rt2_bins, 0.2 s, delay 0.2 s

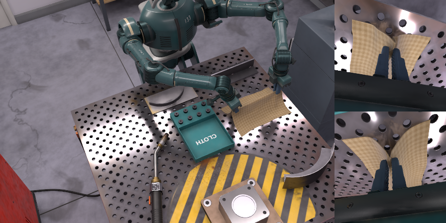R 550 92 931, 3 33 -94, -100 -5 -5, 8. L 538 323 927, 4 0 -100, 100 5 4, 7. Base. Camera 1464 -525 2322, -59 19 -79, 40 92 -8

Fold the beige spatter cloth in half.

0 135 128 149 130 117 144 243 119 127 149 129 118 145 242 128 128 128
